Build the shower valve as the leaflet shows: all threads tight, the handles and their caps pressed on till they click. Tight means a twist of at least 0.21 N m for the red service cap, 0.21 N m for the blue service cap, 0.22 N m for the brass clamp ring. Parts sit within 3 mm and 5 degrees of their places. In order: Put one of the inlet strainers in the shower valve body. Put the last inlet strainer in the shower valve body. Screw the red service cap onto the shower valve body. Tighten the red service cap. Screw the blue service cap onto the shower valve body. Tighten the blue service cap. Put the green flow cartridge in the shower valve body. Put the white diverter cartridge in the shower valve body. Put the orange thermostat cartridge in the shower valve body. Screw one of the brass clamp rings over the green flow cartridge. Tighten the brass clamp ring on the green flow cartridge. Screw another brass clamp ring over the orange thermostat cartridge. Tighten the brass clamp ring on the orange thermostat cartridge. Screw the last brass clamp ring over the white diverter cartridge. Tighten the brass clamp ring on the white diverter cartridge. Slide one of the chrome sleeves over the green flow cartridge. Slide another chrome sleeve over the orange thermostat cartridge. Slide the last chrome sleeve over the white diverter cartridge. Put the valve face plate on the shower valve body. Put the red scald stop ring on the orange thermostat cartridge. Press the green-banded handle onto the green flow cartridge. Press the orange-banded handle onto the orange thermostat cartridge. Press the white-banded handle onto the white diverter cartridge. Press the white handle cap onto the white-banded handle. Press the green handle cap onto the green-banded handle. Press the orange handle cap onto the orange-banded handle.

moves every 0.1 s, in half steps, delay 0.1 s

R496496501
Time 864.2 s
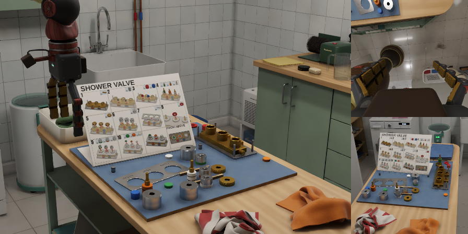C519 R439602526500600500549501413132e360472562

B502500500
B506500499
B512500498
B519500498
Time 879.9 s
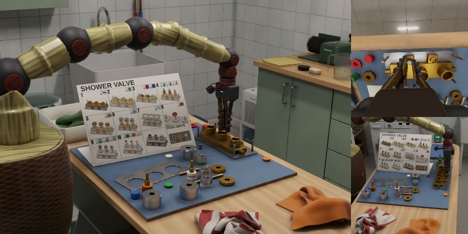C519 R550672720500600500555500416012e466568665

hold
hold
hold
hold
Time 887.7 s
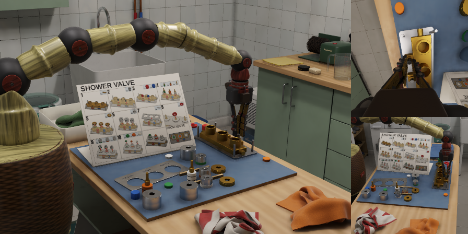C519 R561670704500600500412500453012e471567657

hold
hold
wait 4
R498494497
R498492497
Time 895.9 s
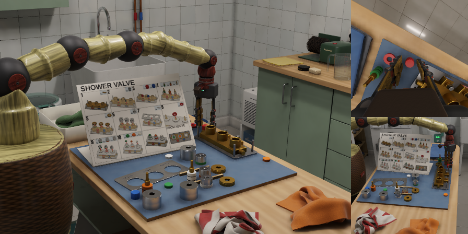C519 R532680752500600499589500454044e457582682

hold
hold
R495496493
hold
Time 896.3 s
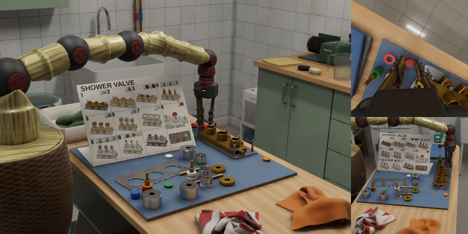C519 R532679752500600499589500454028e457582682

hold
hold
hold
R495476493500494500500
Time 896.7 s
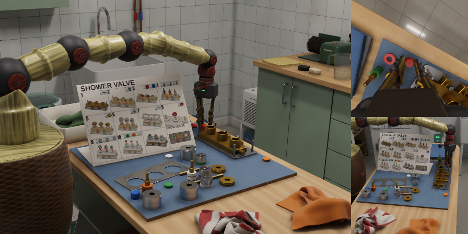C519 R532679752500600499589500454027e457582682

R496454491500482500500
R504426481502454499500
R511416466500426500500
R526422446501408502500
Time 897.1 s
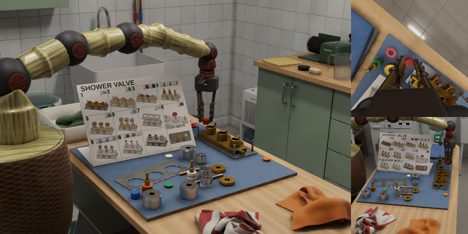C519 R533670750500600500597500476027e456574681

R536442429498404501500
R544462416498402501500
R546474412500402500500
R547486409500402500500
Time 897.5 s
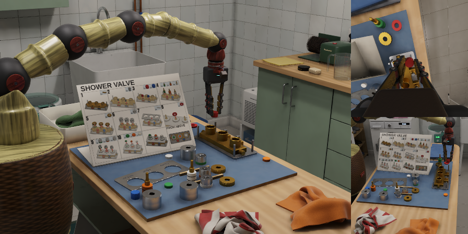C519 R541659736500600500589500545027e459564673

R549492408499402498500
R547498409499402498500
R548502411500402500500
R546510415500404500500
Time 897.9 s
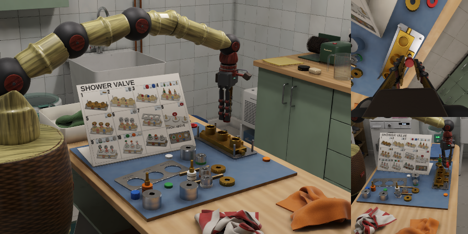C519 R552658717500600500539500592027e464560664

R542518423499412498500
R528526445499434498500
R513528469499456498500
R502518489499478498500
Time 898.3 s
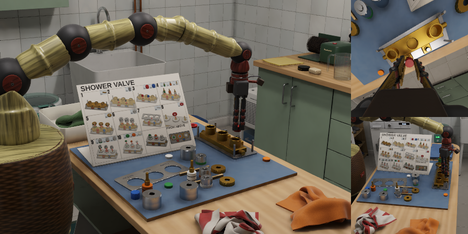C519 R560664704499600500484500599027e470563656

R497504495
hold
hold
hold
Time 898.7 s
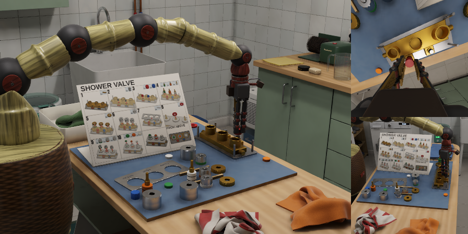C519 R560665703500600500478500598027e470564656

R498502497
R498506497
R498508497
R498508497
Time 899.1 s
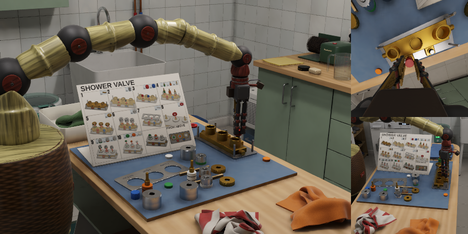C519 R560667703500600500478500598027e470564656

R495508496
R495508496
R495506496
R498504497
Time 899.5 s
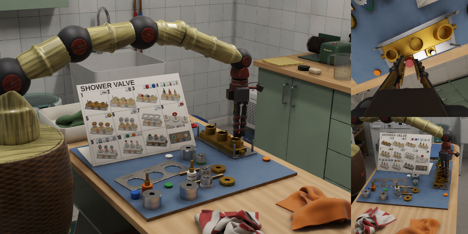C519 R560669703500600500478500598027e471566656

R498504497
R498504497
R497504495
R495504496
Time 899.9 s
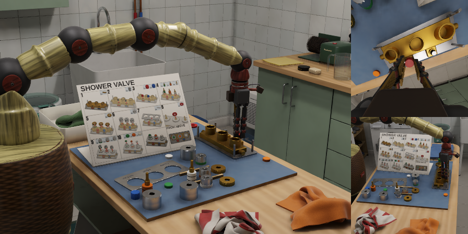C519 R560671703500600500478500598027e471567656

R495506496
hold
hold
R498498497
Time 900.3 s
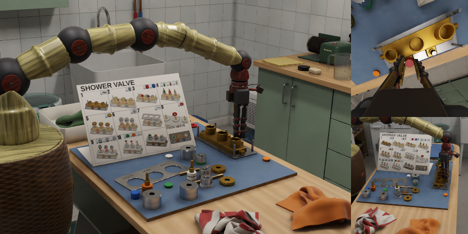C519 R560671703500600500478500598027e471567656

hold
hold
hold
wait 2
R495498496500546500500
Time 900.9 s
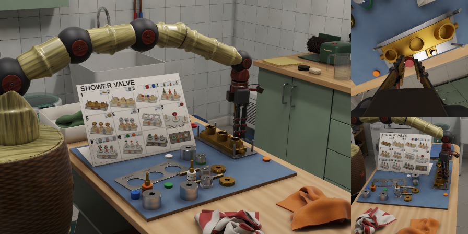C519 R560671703500600500478500598027e471567656

R495498496502590499500
R495498496502610499500
R495498496501612502500
R495498496501614502500
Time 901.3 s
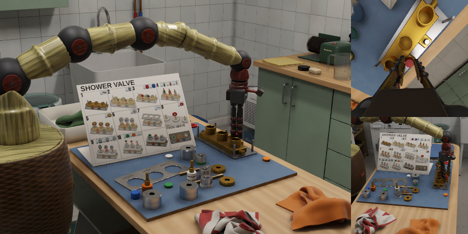C519 R560671704501600500539500592027e471566656

R494498495501614502500
R494498495500614500500
R494498495502614499500
R493498493502612499500
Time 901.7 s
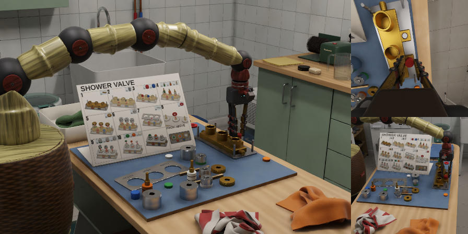C519 R561671704500600500594500534027e471567657

R493498493501612502500
R493498493501614502500
R491498494501614502500
R491498494501612502500
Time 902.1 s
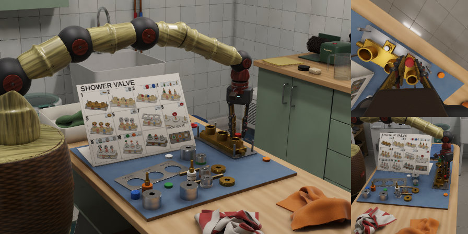C519 R561671704501600500589499454027e471566656

R491498494501612502500
R491498494501614502500
R489498495501614502500
R491498497502614503500
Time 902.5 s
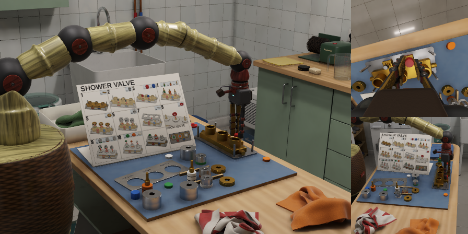C519 R561671703501600500527500404027e470566656

R491498497502612503500
R491498497502612503500
R491498497501614502500
R491498497501614502500
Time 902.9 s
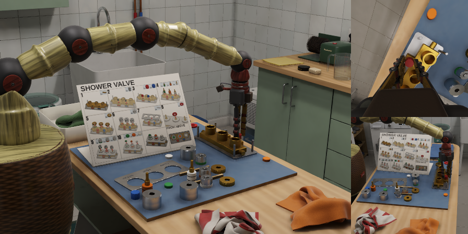C519 R561671703501600500448500415027e471566656

R492496498501612502500
R492496498501612502500
R493496497503614501500
R493496497503614501500
